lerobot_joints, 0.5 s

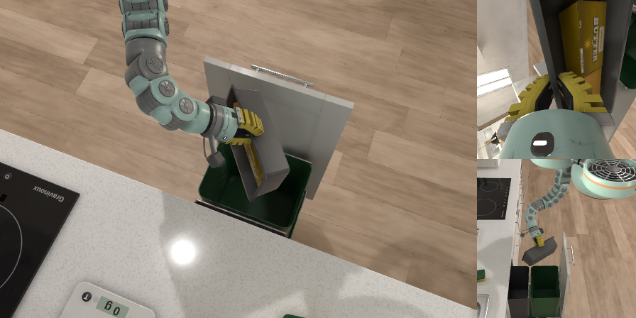R joints -69 3 -1 18 50 -29 -14, 155 331 940, -75 23 -62, 63 -7 -78, 2. Torso joints 819. Camera 325 708 1775, -13 -36 -92, -92 40 -3
{"j1.pos": -69.5, "j2.pos": 3.4, "j3.pos": -0.8, "j4.pos": 18.3, "j5.pos": 49.8, "j6.pos": -29.3, "j7.pos": -14.1, "grip.pos": 2, "t1.pos": 818.5}

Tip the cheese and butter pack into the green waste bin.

{"j1.pos": -64.6, "j2.pos": 1.1, "j3.pos": -1.0, "j4.pos": 19.0, "j5.pos": 58.6, "j6.pos": -27.8, "j7.pos": -14.6, "grip.pos": 0, "t1.pos": 819.4}
